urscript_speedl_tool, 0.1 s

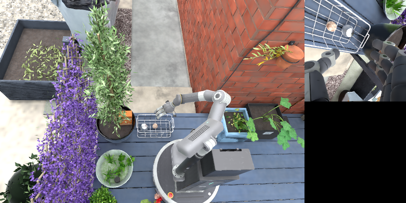R 229 1680 819, -53 84 -14, -73 -53 -43, 76, tips 0 -51 176, 30 48 178, 0 49 178, -30 48 178. Camera 2032, 8 87 49, 100 -9 0

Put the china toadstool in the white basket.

halt
